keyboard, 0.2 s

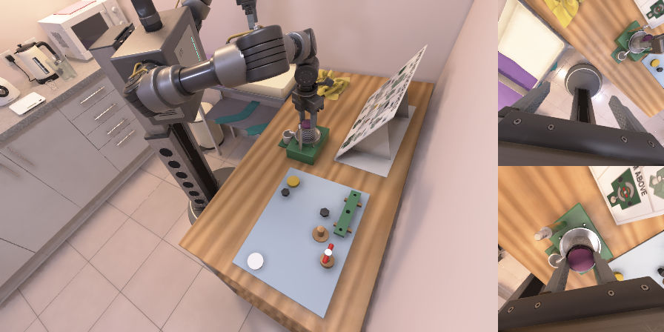R 101 622 704, 0 100 -1, 58 -1 -82, 46. L -51 353 972, 0 100 0, -7 0 -100, 110. Camera 766, -15 76 64, 98 19 0

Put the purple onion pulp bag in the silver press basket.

R> a1 f1 z11
